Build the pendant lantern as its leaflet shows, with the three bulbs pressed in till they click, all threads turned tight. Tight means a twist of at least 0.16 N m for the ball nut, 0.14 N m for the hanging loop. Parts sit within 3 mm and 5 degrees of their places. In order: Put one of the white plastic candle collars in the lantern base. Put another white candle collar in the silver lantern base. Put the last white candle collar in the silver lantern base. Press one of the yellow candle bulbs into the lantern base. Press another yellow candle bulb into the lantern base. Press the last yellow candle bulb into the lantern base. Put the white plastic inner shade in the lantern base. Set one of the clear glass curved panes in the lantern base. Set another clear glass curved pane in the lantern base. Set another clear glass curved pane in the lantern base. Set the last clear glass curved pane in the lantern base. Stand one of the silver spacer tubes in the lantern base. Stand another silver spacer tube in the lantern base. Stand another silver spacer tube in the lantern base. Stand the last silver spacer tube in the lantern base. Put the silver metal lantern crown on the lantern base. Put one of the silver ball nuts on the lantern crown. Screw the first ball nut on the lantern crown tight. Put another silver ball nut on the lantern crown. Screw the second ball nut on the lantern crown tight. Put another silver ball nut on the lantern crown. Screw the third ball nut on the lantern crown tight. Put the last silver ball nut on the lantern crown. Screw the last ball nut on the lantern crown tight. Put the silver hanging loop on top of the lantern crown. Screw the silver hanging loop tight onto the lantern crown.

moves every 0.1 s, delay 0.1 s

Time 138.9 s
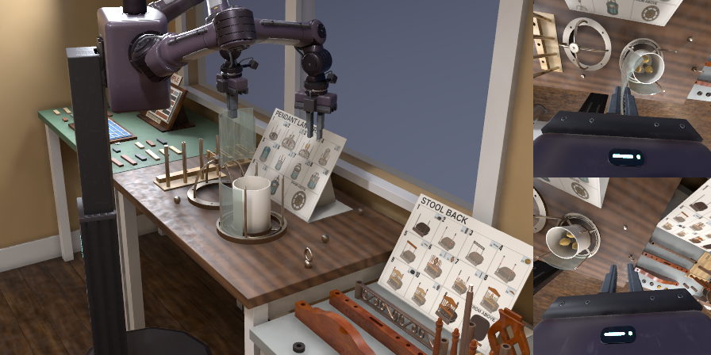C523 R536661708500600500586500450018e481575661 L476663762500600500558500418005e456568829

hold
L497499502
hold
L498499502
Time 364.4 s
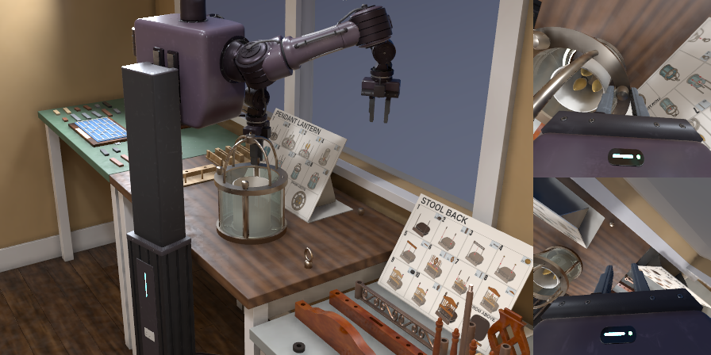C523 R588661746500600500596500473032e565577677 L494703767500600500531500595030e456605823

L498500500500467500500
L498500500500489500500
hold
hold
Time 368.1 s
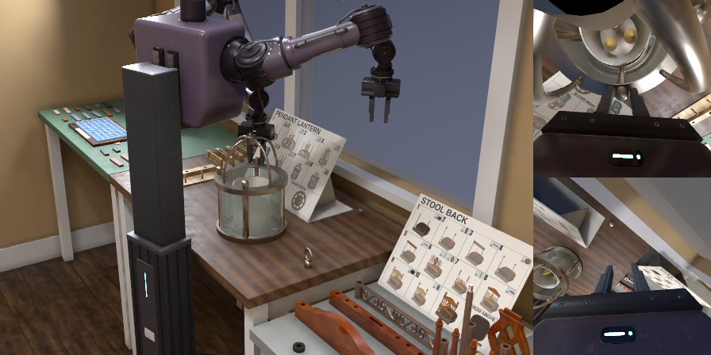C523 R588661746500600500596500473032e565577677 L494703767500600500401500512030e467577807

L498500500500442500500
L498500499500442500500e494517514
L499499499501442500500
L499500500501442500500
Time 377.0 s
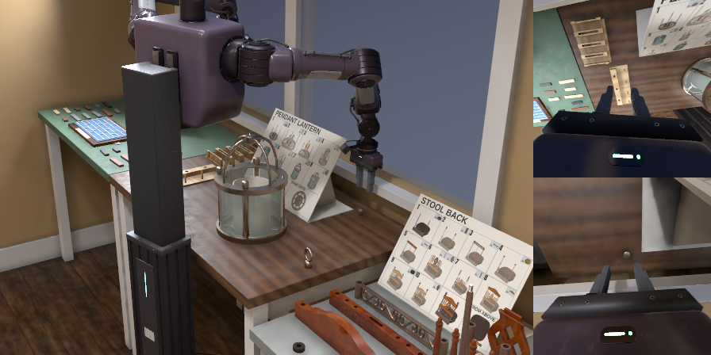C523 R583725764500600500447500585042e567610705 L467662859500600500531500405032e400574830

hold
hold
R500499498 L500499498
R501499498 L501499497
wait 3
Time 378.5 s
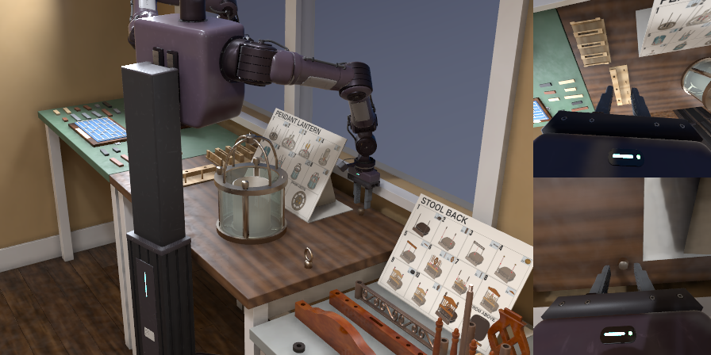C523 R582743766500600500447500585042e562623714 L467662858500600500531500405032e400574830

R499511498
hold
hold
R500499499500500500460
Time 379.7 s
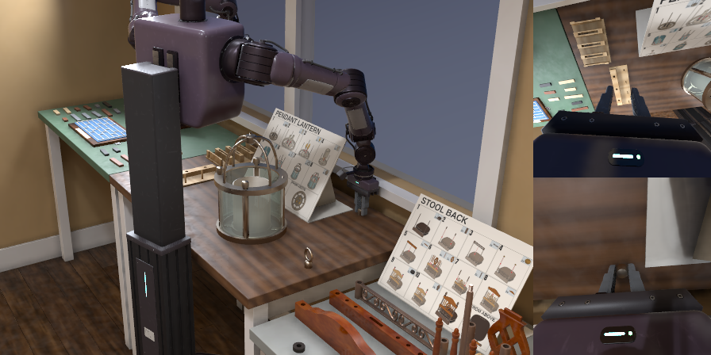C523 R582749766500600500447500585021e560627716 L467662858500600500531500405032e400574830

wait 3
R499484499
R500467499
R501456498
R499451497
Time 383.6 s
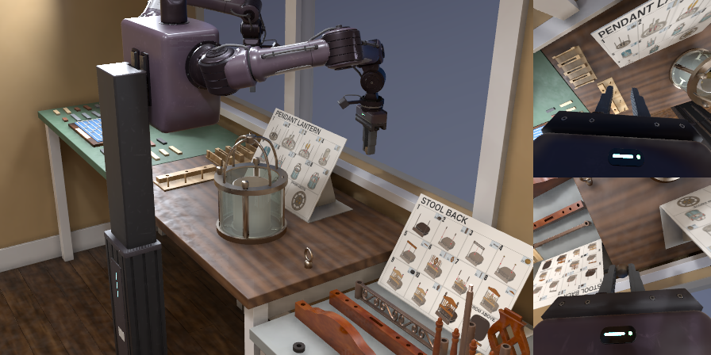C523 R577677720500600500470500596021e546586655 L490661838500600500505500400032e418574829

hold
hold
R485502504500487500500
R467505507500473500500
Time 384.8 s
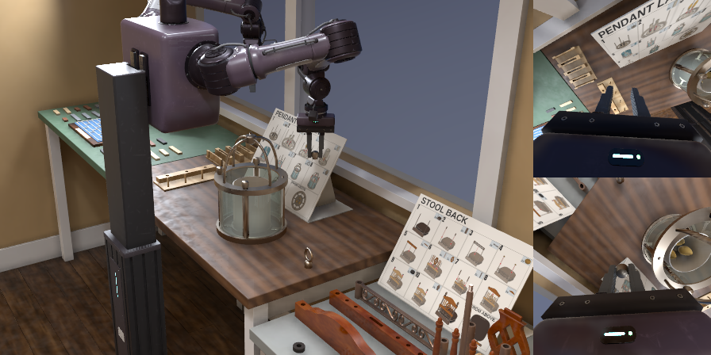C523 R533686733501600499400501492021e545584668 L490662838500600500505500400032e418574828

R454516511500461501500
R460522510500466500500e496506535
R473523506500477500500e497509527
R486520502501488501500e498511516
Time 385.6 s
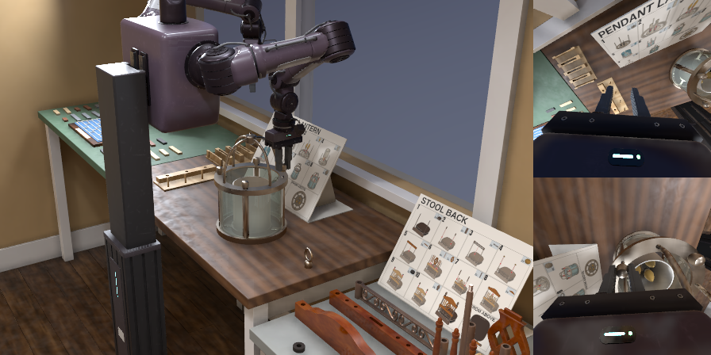C523 R515698738500600500419500441021e544588683 L490662838500600500505500400032e418574828

hold
hold
hold
hold
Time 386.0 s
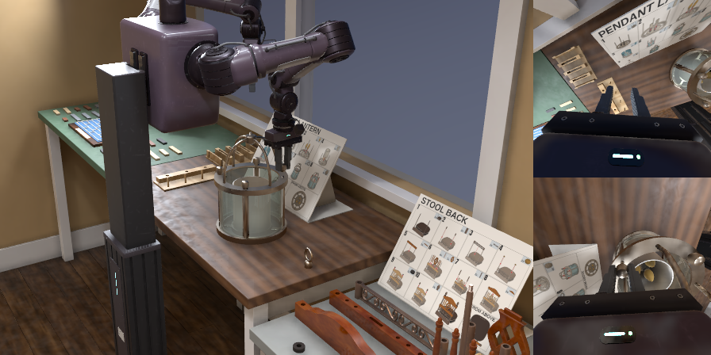C523 R515698738500600500419500442021e544588683 L490662839500600500505500400032e418574828

hold
hold
R500500498
R500500497
hold
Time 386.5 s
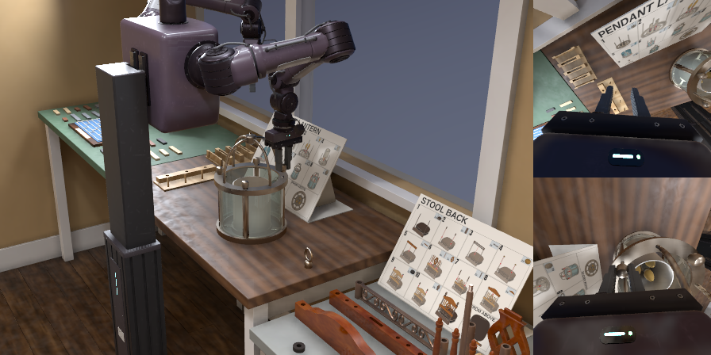C523 R515698738500600500419500442021e544588683 L490662838500600500505500400032e418574828

hold
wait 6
R499500499500487500500
R499501499500473500500
R500502499500465500500
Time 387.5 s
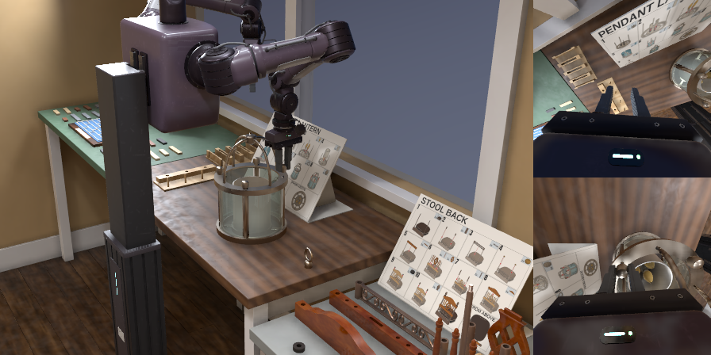C523 R515698738500600499428500431021e544587684 L490662838500600500505500400032e418574828

R499502499501460500500
R499502498501458500500
R500502498500457500500
R500502498500458500500e493488510
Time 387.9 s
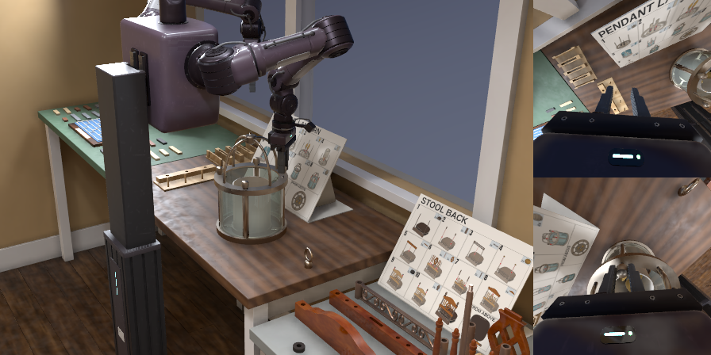C523 R515699738500600500481500402021e542584686 L490662839500600500505500400032e418574828

R499502499500461500500
R499502499500470500500
R500503499501481500500
R500505498500491500500
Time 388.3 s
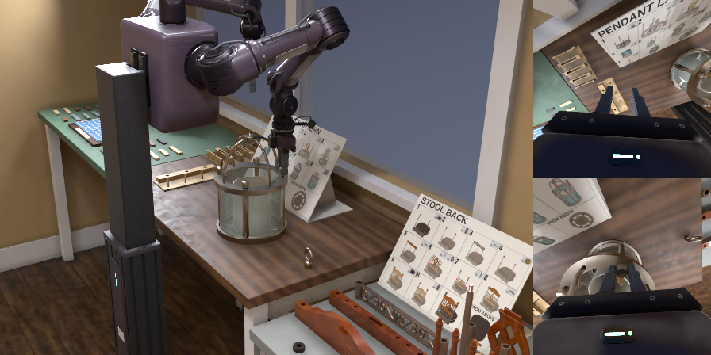C523 R515700738500600500530500405021e540580689 L490662839500600500505500400032e418574828

R499506498500497500500
hold
hold
R500501499500525500500
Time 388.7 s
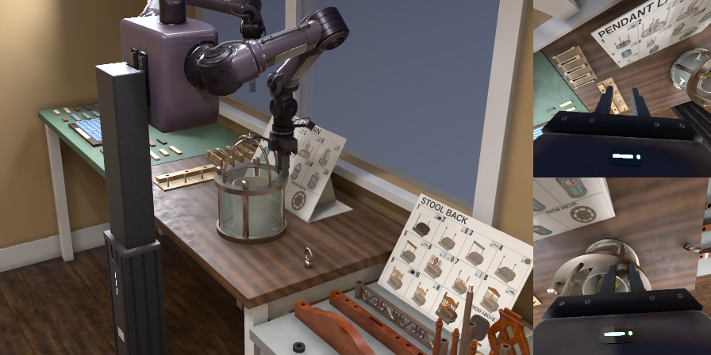C523 R515702738500600500538500408021e540581690 L490662838500600500505500400032e418574828

R500501499500550500500
R500501499500558500500
R500501499500559500500
R500501499500559500500
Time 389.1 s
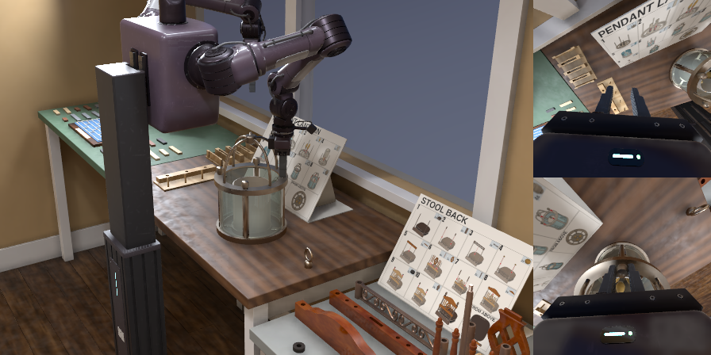C523 R515702738500600500469500405021e543588686 L490662838500600500505500400032e419574828

R499501498500559500500
R499501498500559500500e504515494
R499501498500559500500
R499501498500560500500
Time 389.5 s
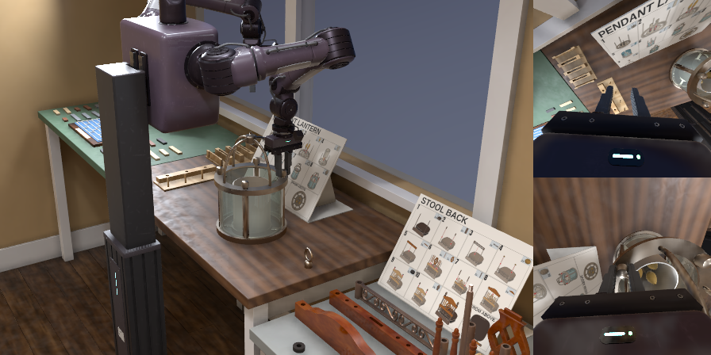C523 R515702738500600500411500454021e545592683 L490662839500600500505500400032e418574828

R499501498500560500500
R499501498500559500500
R499501498500559500500e501513497 Le504501500
R499501499500559500500
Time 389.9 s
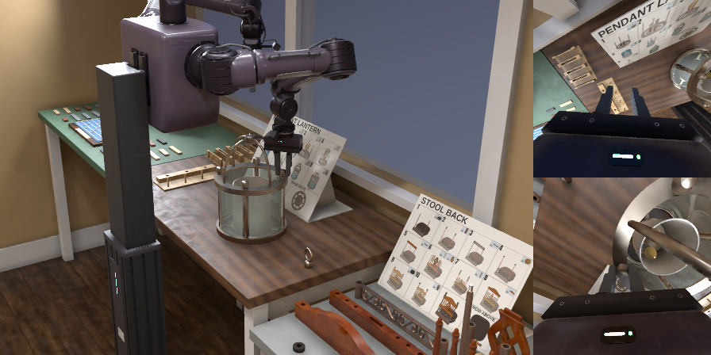C523 R515702738500600500414500551021e546600680 L490662838500600500505500400032e418574828

R499501499500559500500
R499501499500559500500
R499501499500559500500e500513497
R499501499500559500500e500500501
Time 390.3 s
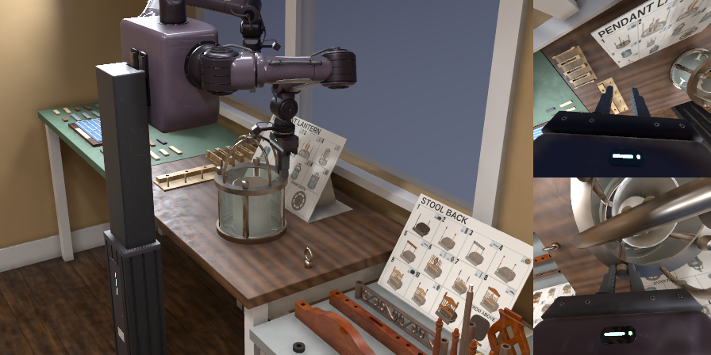C523 R515702738500600500486500599021e547606677 L490662838500600500505500400032e418574829

R499501499500560500500
R499501499500560500500e500506499
R499501499500559501500e500498501
R499501499500559501500
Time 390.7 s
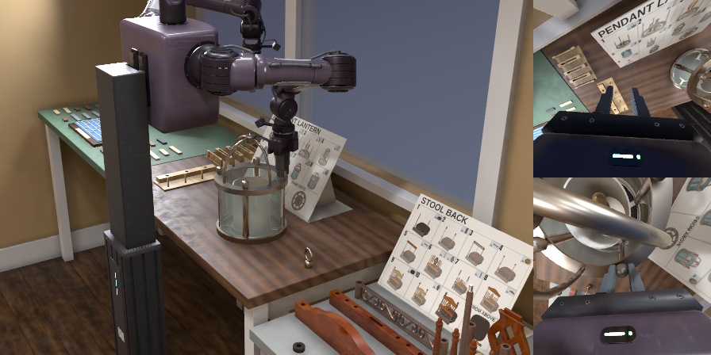C523 R515702738500600500569500573021e547606677 L490662838500600500505500400032e418574828

R499501499500559500500e500502500
R499501499500559500500e500499501
R499501499500557500510
R499501499500547500508
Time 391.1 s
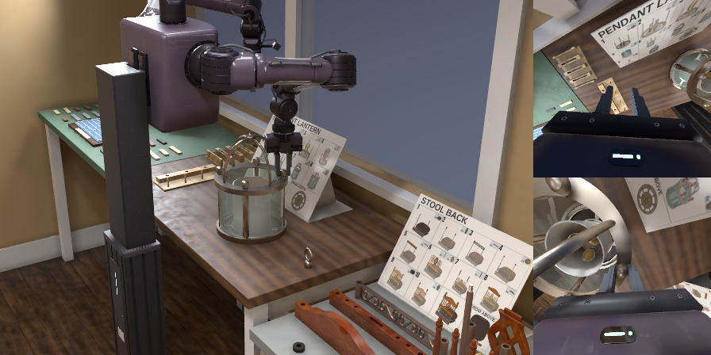C523 R515702738500600500600500492021e547607677 L490662838500600500505500400032e419574829

R499501499500532500500
R499501499500507500500e501500499
R499501499500484500500
R500500499500463500500
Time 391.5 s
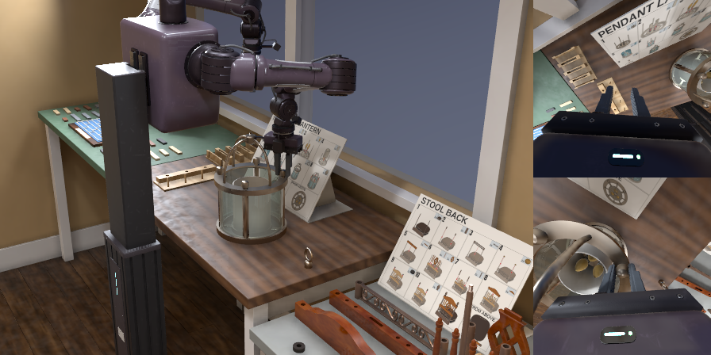C523 R515703738500600500591500459029e547609677 L490662838500600500505500400032e418574829

R500499499500449500500e500488504
R499499498500445500500
R499499498500444500500
R500499498500444500500e499486506
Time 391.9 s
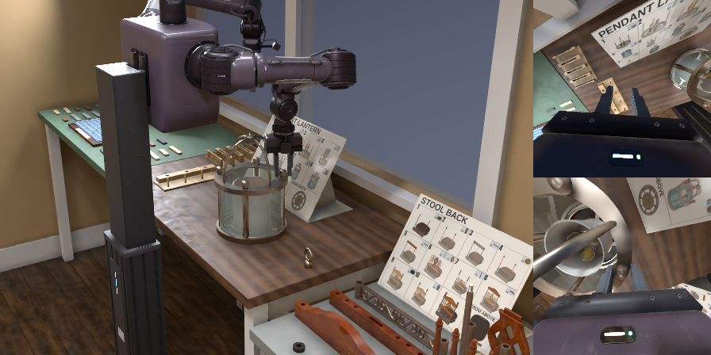C523 R515703738500600500596500527029e546604678 L490662839500600500505500400032e418574829

R500499498500444500500
R500499499501444500500
R499499499500443500500
R499499499500443500500e497486508
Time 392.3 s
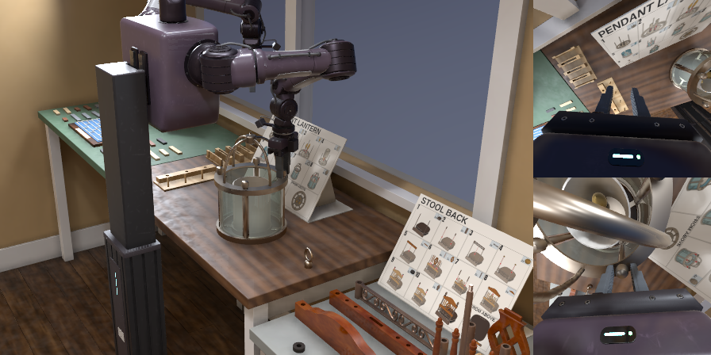C523 R515703738500600500542500591029e546599680 L490662839500600500505500400032e419573829

R500500499500444500500
R500499498500444500500
R500499498501444500500e496484506
R499499498501444500500
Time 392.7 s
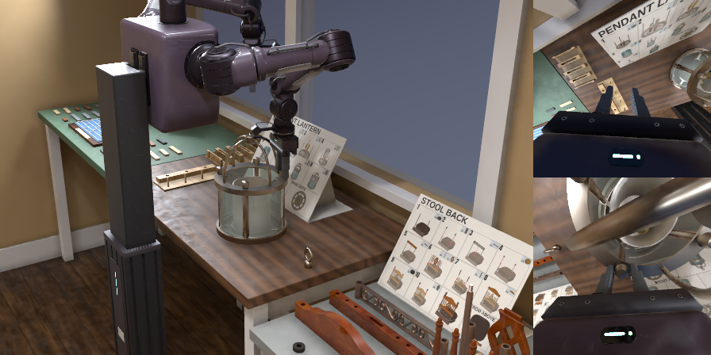C523 R515703738500600500448500585029e544591684 L490662839500600500505500400032e418574829

R499499498500444500500
R500499499500444500500
R500499499500443500500e493485510
R500500499500444500500e496491506
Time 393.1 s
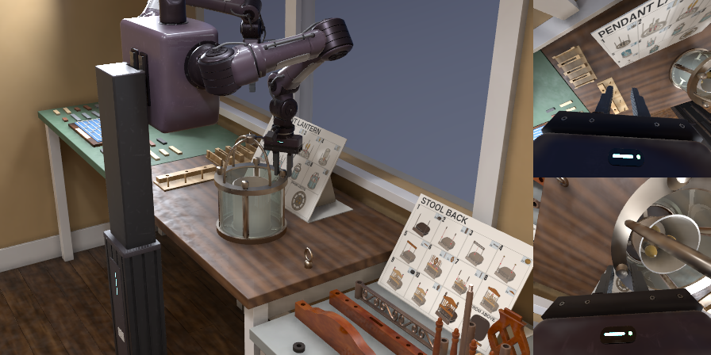C523 R515702738500600500403500526029e542586687 L490662838500600500505500400032e418574828

R499500499500444500500e499497502
R500499498500444500500e501502499
R500499498500444500500
R500500498500444500500e501500499
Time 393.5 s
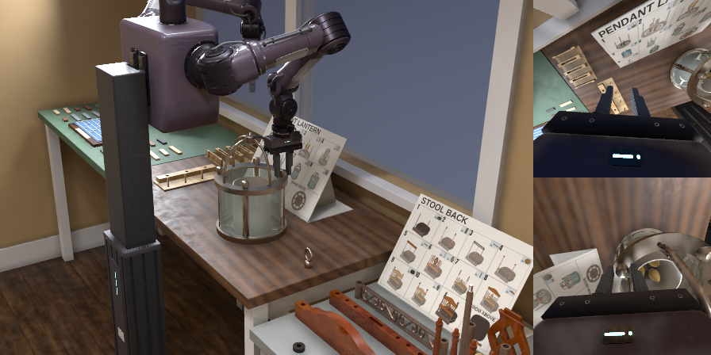C523 R515702738500600500418500443029e541584688 L490662839500600500505500400032e418574828

R499499499500443500500
R499499499500443500500
R499499499500446500482
R499499499500457501500
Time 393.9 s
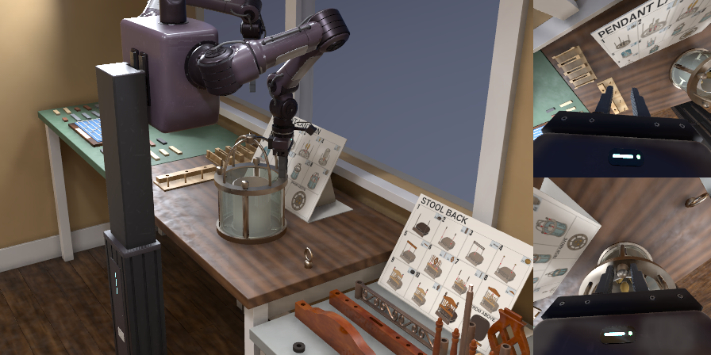C523 R515702738500600500502500400029e539579691 L490662838500600500505500400032e418574828

R499500498500473501500
R500500498500498500500
R500499498500521500500
R500499499501540500500
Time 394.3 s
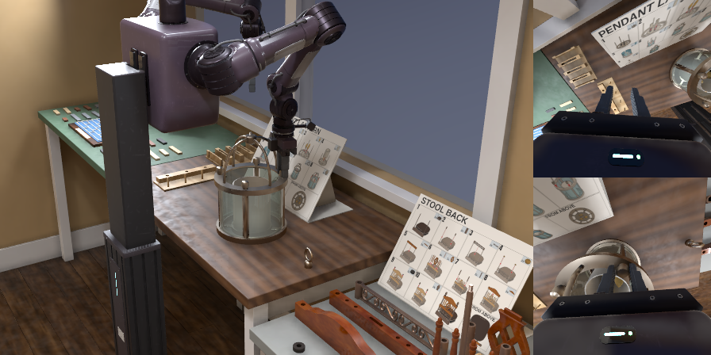C523 R515702738500600500525500403022e539579691 L490662839500600500505500400032e418574828

R500499499500553499500
R500499499500558500500
R500499499501558500500e507515491
R500499499501558500500
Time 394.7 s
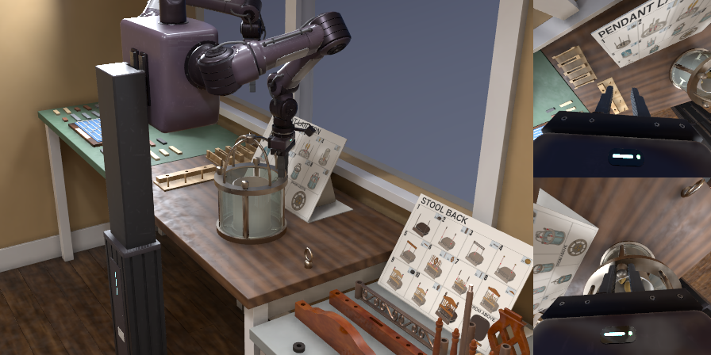C523 R515702738500600500458500409021e542584688 L490662839500600500505500400032e418574828

R500499499500558500500
R500499499500558499500
R500499499500558499500e504514494
R499499499500558500500
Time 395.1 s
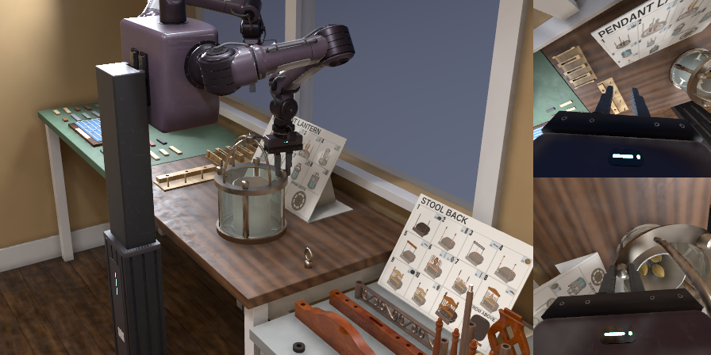C523 R515702738500600500401500487021e545593683 L490662838500600500505500400032e418574829

R499499499500558500500
R499499499500558500500e502514496
R499499499500558500500
R499499499500558499500
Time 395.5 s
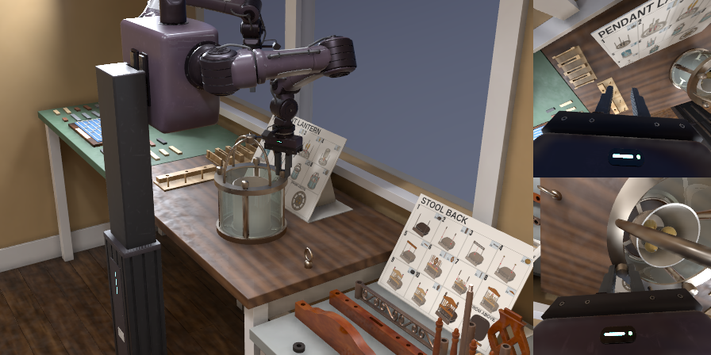C523 R515703738500600500421500561021e546598681 L490662838500600500505500400032e418574828

R499499499500558499500e502513497
R499499499500558500500
R499499499500558500500
R499499499500558500500e500509498
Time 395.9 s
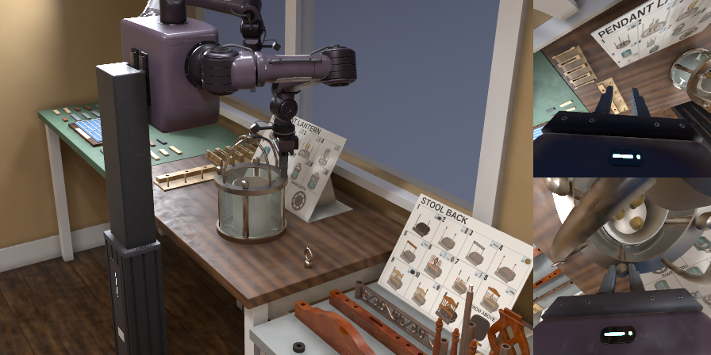C523 R515703738500600500498500600021e546604679 L490662838500600500505500400032e418574829

R499500499500558500500e500499501
R499500499500558500500e500499501
R499500499500558500500e500502500
R499500499500558500500e500499501
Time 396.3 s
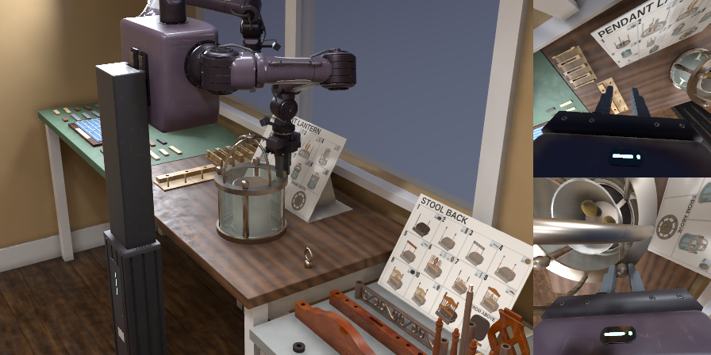C523 R515703738500600500584500555021e547606678 L490662838500600500505500400032e418574829

R499500499500558500510
R499500499500558500508e500502500
R499500499500554500500e500498501
R499500499500533500500
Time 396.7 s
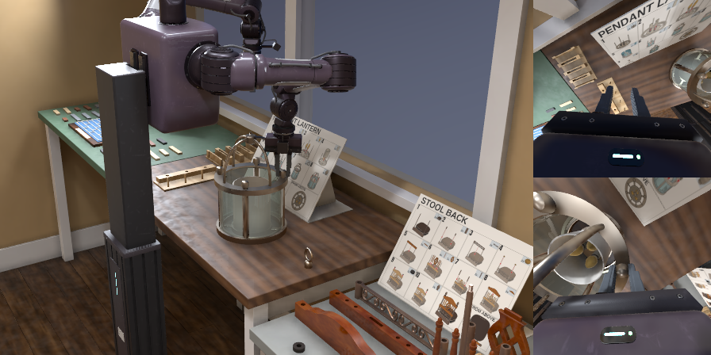C523 R515703738500600500598500480021e547606677 L490662838500600500505500400032e418574828

R499500499500512500500
R500499499
hold
hold
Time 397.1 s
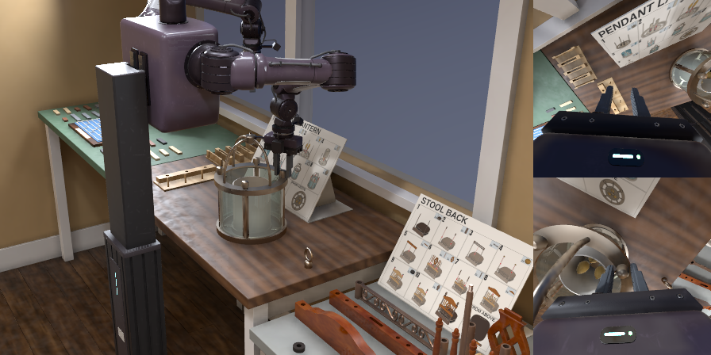C523 R515703738500600500587500451029e547606678 L490662839500600500505500400032e418574829

hold
R499500498501475500500
R499500498501450500500e499490504
R500499498500442500500
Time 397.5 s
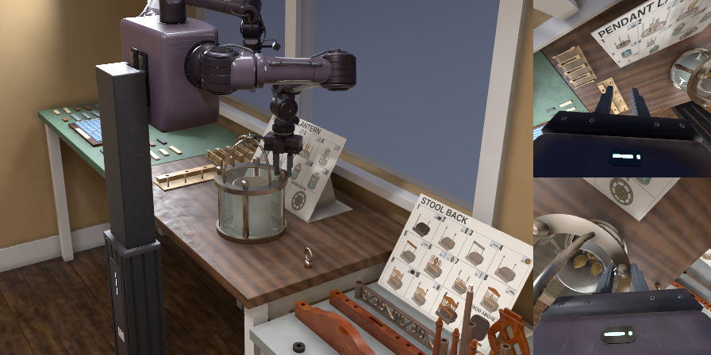C523 R515703738500600500597501476029e547606678 L490662838500600500505500400032e418574829

R500499499500442500500e498487508
R500499499500442500500
R500499498500442500500e498485507
R499500498500442500500
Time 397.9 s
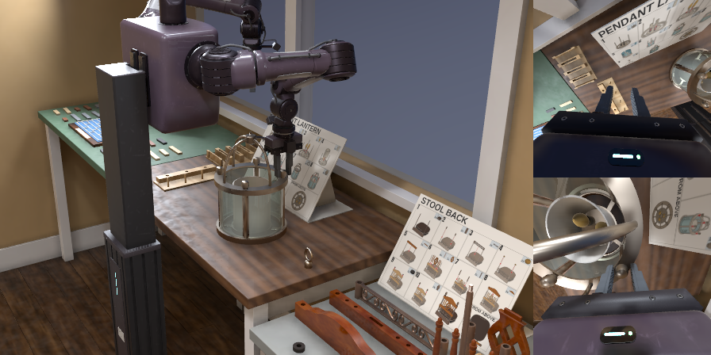C523 R515703738499600500579501561029e546600680 L490662839500600500505500400032e418574828

R499500499501442500500
R500499498501442500500e496486507
R500499498500442500500
R500499499500442500500
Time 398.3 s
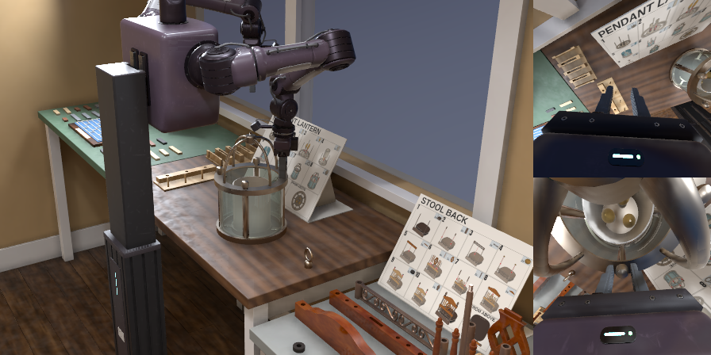C523 R515703738500600500502500600029e545593683 L490662838500600500505500400032e418574829

R499499499500442500500e494483510
R499499498501442500500
R499499498501442500500
R500500498500442500500
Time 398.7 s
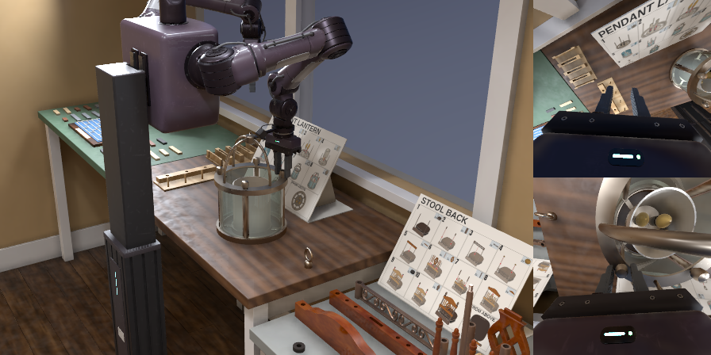C523 R515703738500600500416500555029e542585688 L490662839500600500505500400032e418574828

R500500499500442500500e497495505
R500499499500442500500e502503498
R500499498500443500500
R500500499500442500500e500501501
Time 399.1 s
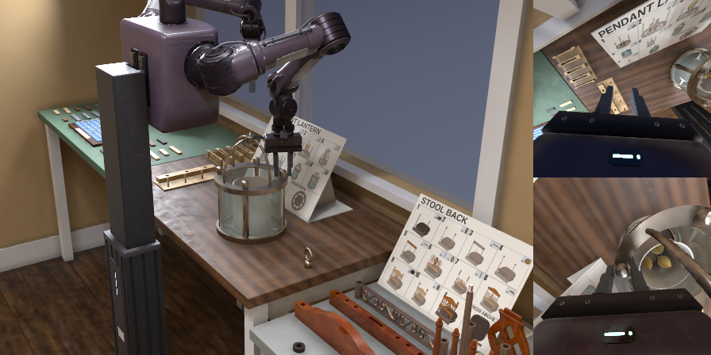C523 R515703738500600500402500480029e541584689 L490662839500600500505500400032e418574828

R499500499500442500500e501503500
R499500498500442501500e501502499
R500499499500442500500e501502499
R500499499501442500500e500500500
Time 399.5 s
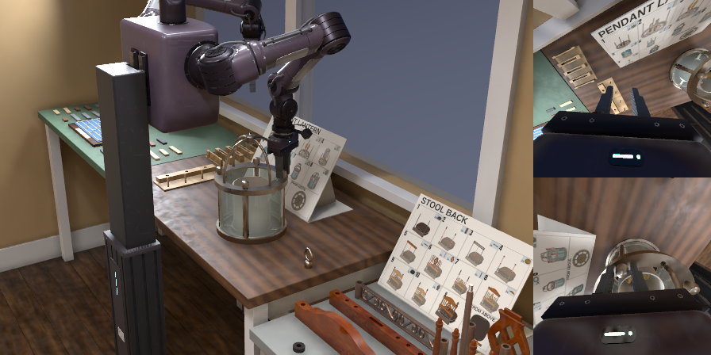C523 R515703738500600500455500411029e541583689 L490662839500600500505500400032e418574828

R499499498500444500482
R499499498500454500500
R499500498500469500500
R500499499500493500500
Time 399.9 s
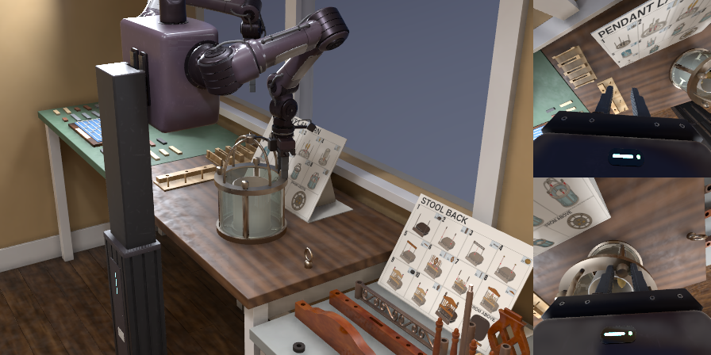C523 R515703738500600500529500404024e540581690 L490662839500600500505500400032e418574829

R500500499500517500500
R500500499500538500500
R500500499500552500500
R500500499500558500500
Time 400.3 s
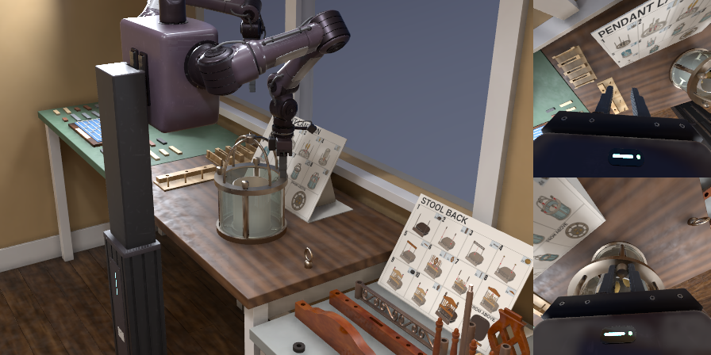C523 R515703738500600500483500402021e542584688 L490662838500600500505500400032e418574828

R500500499500558500500
R500500499500558500500
R500500499500558500500e504514494
R500500499500558500500
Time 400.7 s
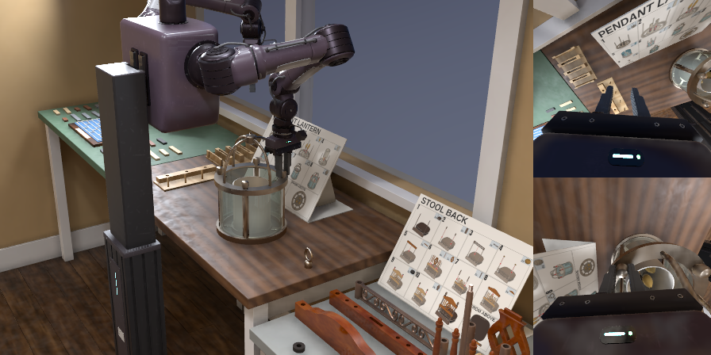C523 R515703738500600500412500452021e544591684 L490662838500600500505500400032e418574828

R500500499500558500500
R499500499500558500500
R499500499500558500500e502513496
R499500499500558500500
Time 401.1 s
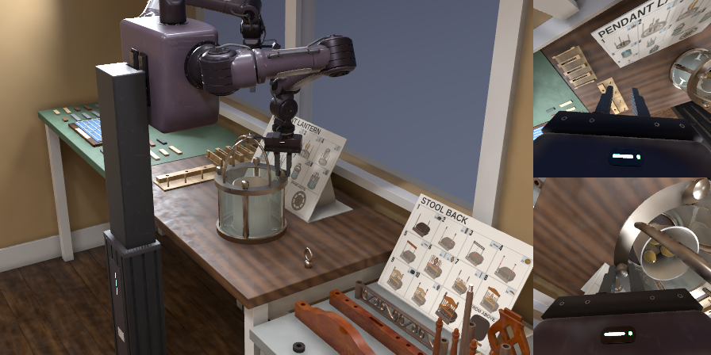C523 R515703738500600500404500528021e546597682 L490662838500600500505500400032e418574828

R499500499500558500500
R499500499500558500500
R499500499500558500500e501512496
R499500499500558500500
